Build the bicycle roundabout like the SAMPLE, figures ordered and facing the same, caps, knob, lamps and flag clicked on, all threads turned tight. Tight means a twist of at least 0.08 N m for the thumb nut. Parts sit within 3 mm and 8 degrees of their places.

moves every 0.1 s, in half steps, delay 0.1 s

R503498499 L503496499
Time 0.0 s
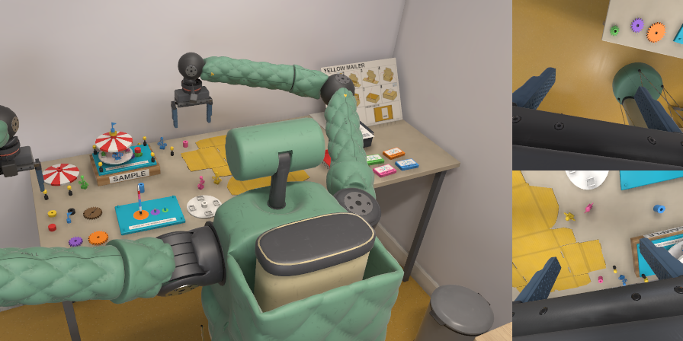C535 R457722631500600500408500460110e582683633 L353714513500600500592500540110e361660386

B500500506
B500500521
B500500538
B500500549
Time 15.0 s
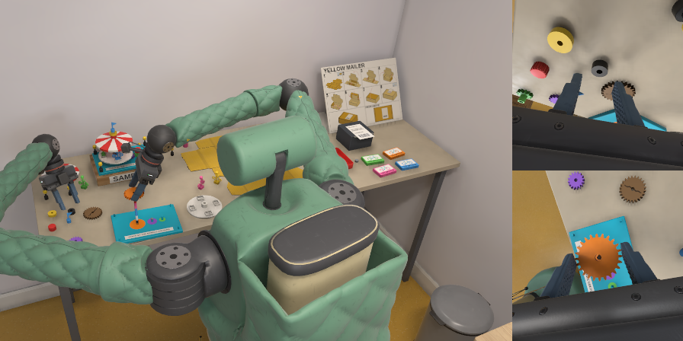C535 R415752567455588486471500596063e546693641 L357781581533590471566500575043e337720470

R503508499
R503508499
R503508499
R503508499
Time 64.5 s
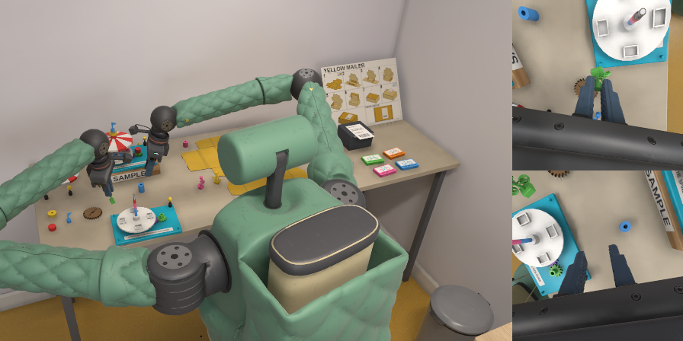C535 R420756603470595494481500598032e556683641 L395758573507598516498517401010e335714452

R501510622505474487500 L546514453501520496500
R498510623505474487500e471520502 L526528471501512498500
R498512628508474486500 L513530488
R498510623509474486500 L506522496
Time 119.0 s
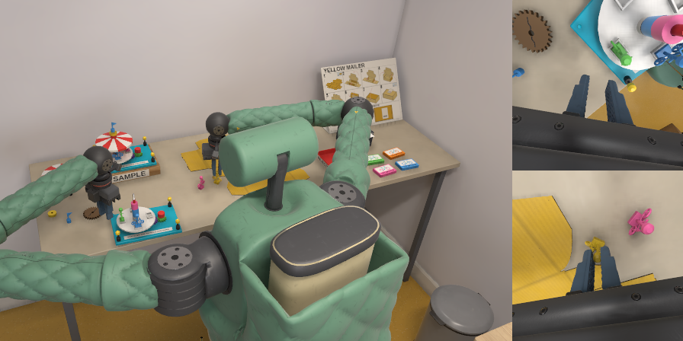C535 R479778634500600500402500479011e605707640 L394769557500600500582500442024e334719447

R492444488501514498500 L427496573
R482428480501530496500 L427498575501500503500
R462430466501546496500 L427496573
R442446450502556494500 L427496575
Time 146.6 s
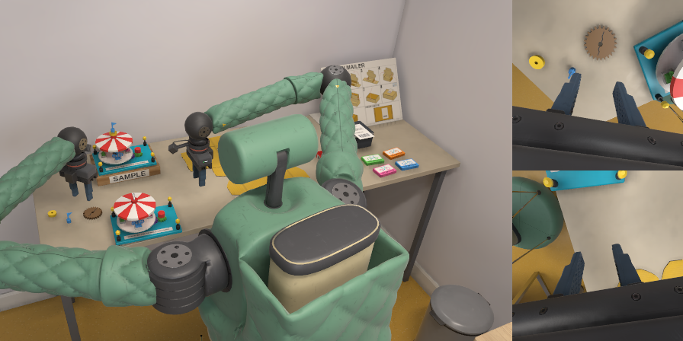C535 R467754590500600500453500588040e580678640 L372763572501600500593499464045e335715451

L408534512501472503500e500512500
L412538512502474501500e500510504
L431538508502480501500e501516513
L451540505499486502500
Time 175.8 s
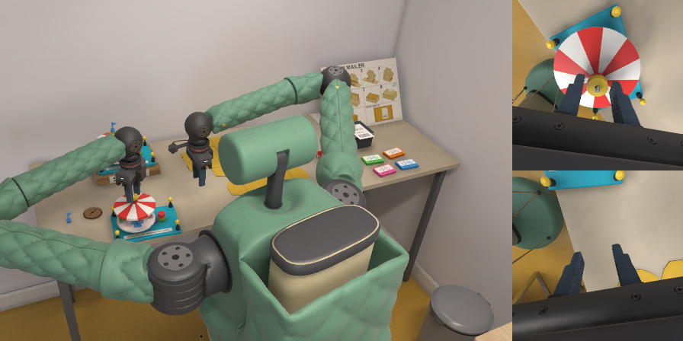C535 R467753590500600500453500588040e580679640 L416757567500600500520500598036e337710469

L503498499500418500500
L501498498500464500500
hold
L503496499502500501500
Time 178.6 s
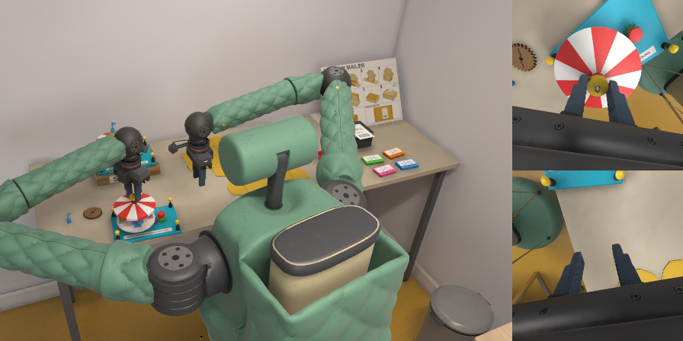C535 R467753590500600500453500588040e580679640 L416757567500600500579500439027e337713469

L503506499500612500500
L503506499500612500500e499510502
L503506499500612500500
L503506499499614502500
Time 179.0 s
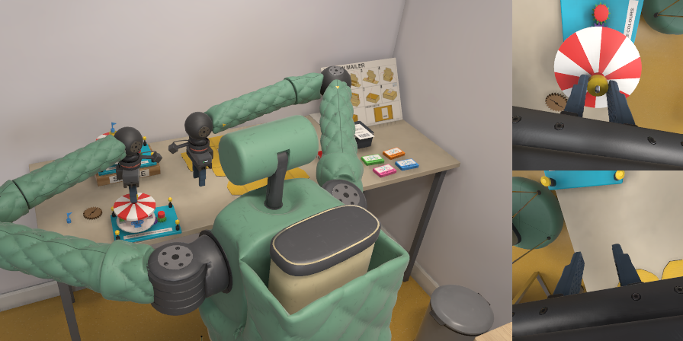C535 R467753590500600500453500588040e580679640 L416757567500600500518500402027e337713470

L503506499500612500500e499508502
L503506499500612500500
L503506499500602500500
L503506499500586500500e502508505
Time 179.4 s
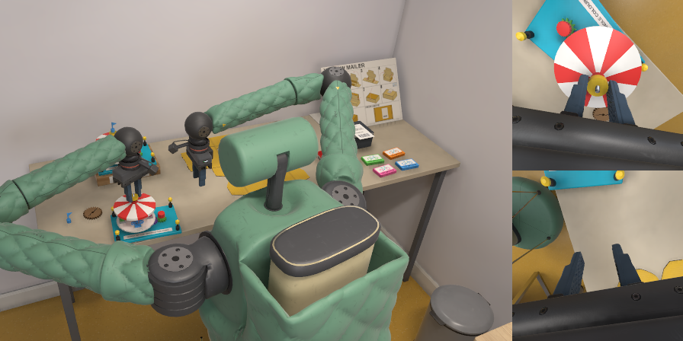C535 R467753590500600500453500588040e580679640 L416757567500600500432500427027e337713470

L503506499500576500500
L503506499500572500500
L503506499500552500500
L503506499500524500500
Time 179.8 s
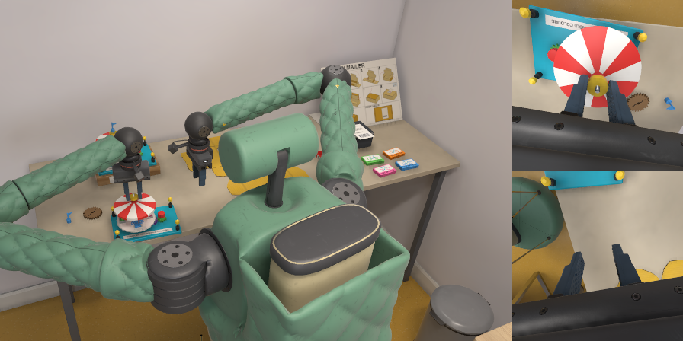C535 R467754590500600500453500588040e580678641 L416757567500600501403500477027e337714469

hold
L503506499500502500500
hold
L503506499500502500510
L503504499500500500509
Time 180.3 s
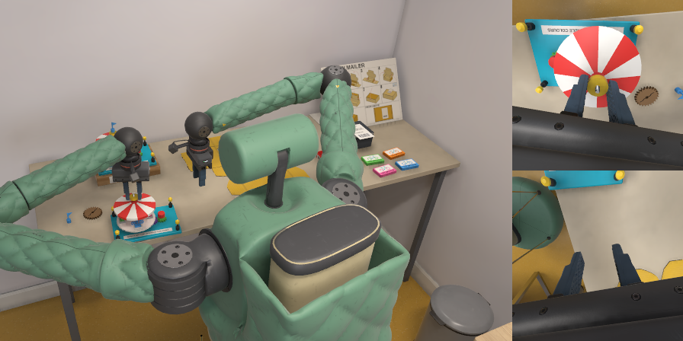C535 R467753590500600500453500588040e580678641 L416757567500600500401500487027e337714469

L503498499500498500500
L501480498500496500500
L501468498500494500500
L490458498500484500500
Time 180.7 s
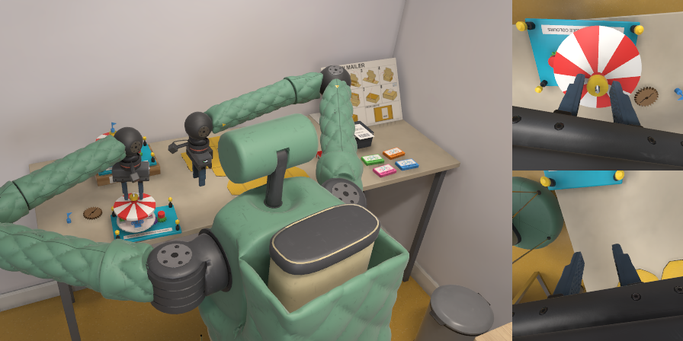C535 R467754590500600500453500588040e580678640 L416757567500600500401500486036e337714469

Re496506500 L473452498500468500500e498476489
L453466499500454500500
L435488501500444500500
L429508501500438500500
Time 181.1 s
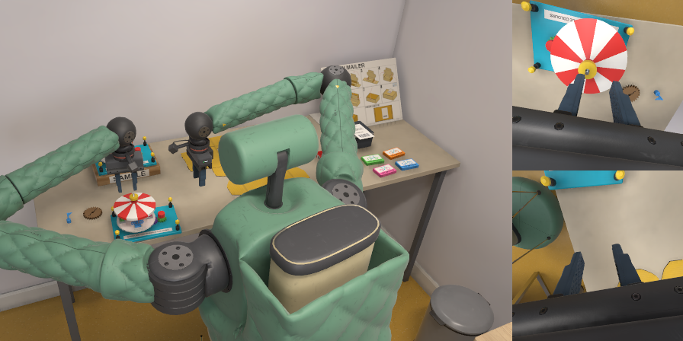C535 R467754590500600500453500588040e580678640 L410748567500600500407500464036e336709466

L431518502500434500497
L440522501499436502500
L442522499499436502500e497510480
L446522501502436501500e498506478
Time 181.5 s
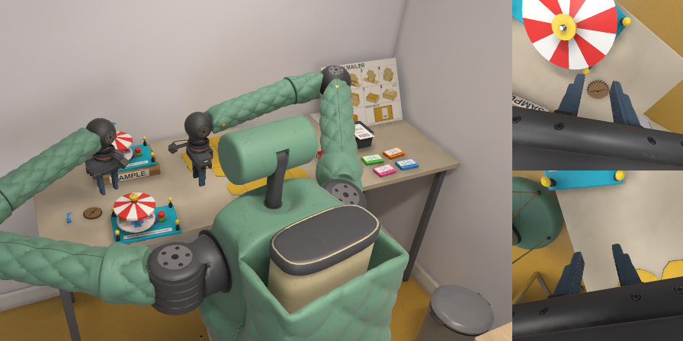C535 R466753590500600500453500588040e580678640 L395752568500600500434500425034e335711457

L446520501502436501500
L446522501500436500500
L444524502500436500500
L444524502499436502500
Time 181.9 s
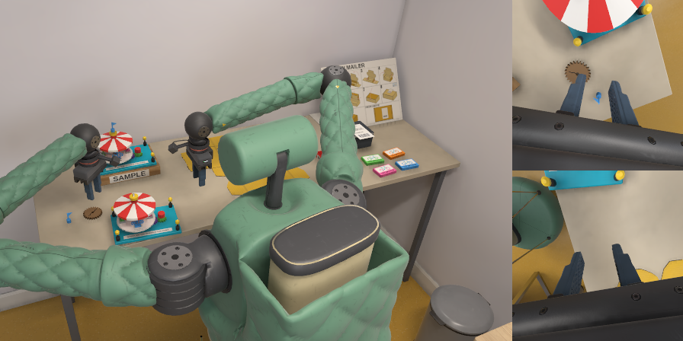C535 R467753589500600500453500588040e580678640 L382757568500600500477500403033e335713451

L440524501499436502500e499510487
L438526500502438501500e501508492
L435530501502438501500
L442538501500446500500
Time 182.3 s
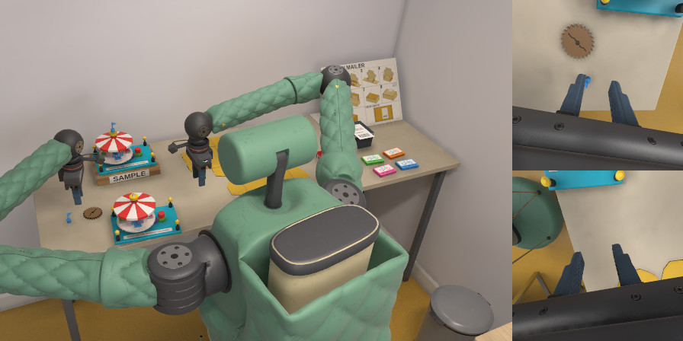C535 R466753590500600500453500588040e580678640 L370763568500600500519500402033e334715446

L454544502500456500500
L472540500499470502500
L492528499499488502500
L500514500
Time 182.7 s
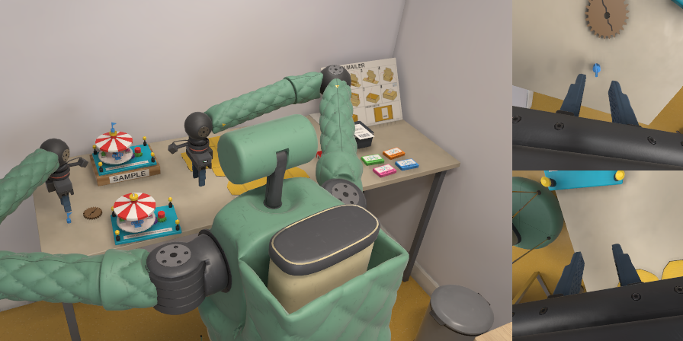C535 R466754590500600500453500588040e580678640 L358773569500600500556500417033e334718444

L503504499502500501500
L503498499
hold
hold
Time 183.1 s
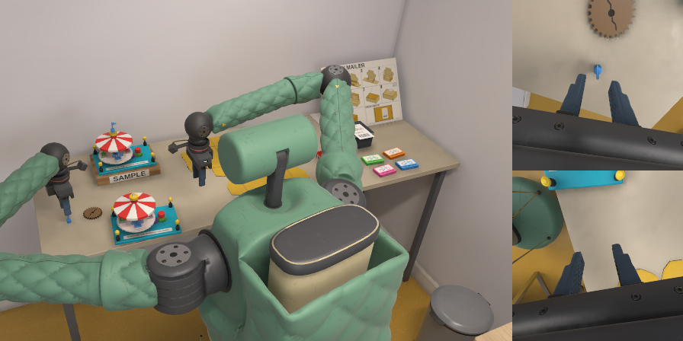C535 R467753589500600500453500588040e580678640 L357776569500600501557501418033e334719444

hold
hold
L504496500
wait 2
L502498501
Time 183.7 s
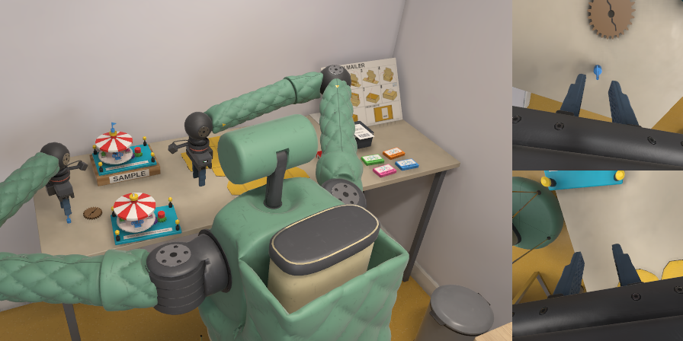C535 R466753590500600500453500588040e580678640 L358775569500600501557501418033e334719444

L504508501
L504520501
L502532501498500499500
L503538499e501510515
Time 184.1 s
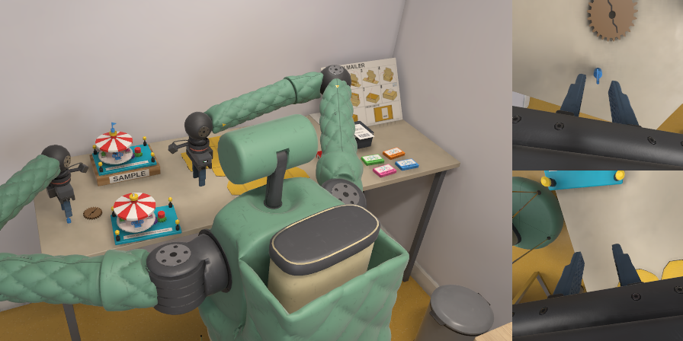C535 R467753590500600500453500588040e580678640 L358778569500600501557501418033e335721444

L504536500e502512518
L502526501
L503516499
L503510499
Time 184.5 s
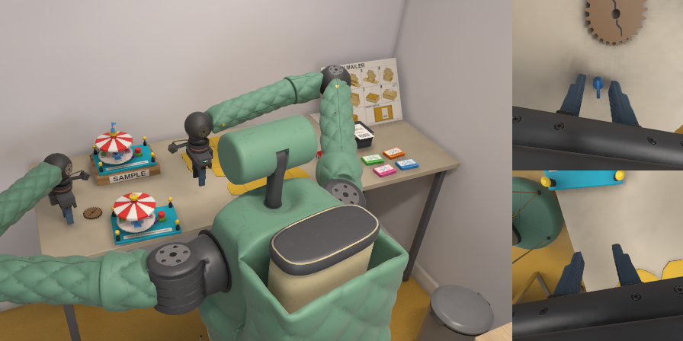C535 R466753590500600500453500588040e580678640 L358787569500600500557500418033e335723445

hold
hold
L503496499500502500467
hold
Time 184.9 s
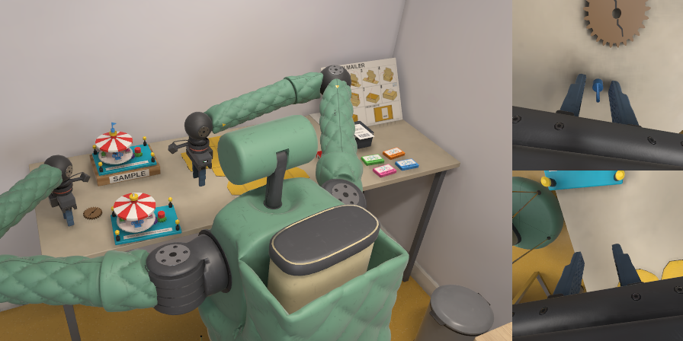C535 R466753590500600500453500588040e580678640 L358788569500600500556500417033e335723445

hold
hold
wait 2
L502494501
L503482499
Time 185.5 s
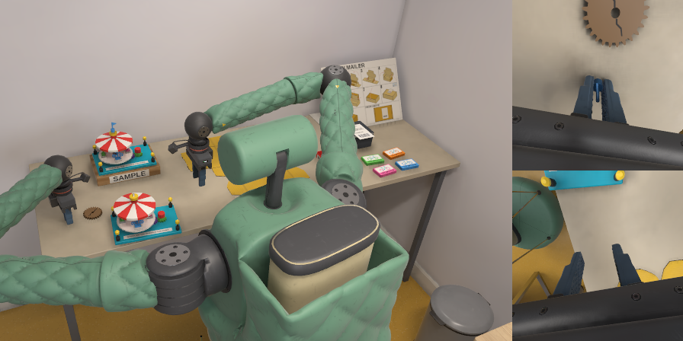C535 R466753590500600500453500588040e580678640 L358788569501600500556499417012e335723445

L509466499499502502500
L530446499499506502500
L556430498500512500500
L578426498500518500500e499478525
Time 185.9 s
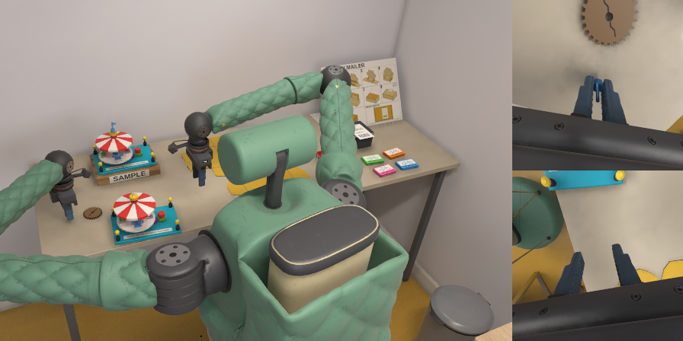C535 R466753590500600500453500588040e580678640 L360782569500600500554500416012e335721445

L589428497500524500500e501476537
L593432497498526499500e501478541
L595432498499526497500
L595434498500528500500
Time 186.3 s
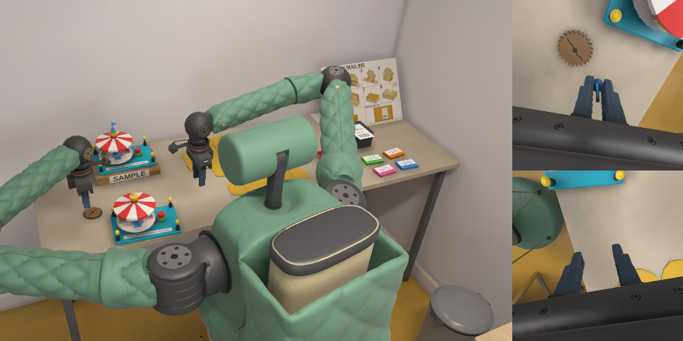C535 R467753590500600500453500588040e580678640 L378767569500600500540500408012e335716450

L595432498500528500500
L595432498500526500500
L593434497499524497500e510472559
L584446498498520499500
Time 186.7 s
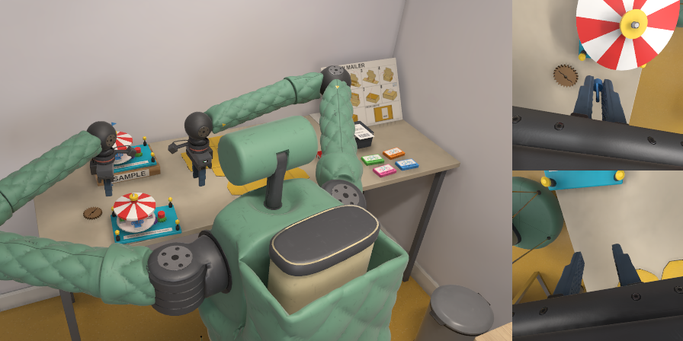C535 R466753590500600500453500588040e580678640 L398753568499600500520500402012e336711460

L574458498500514500500
L556486498500510500500
L535510498501506498500
L518522498
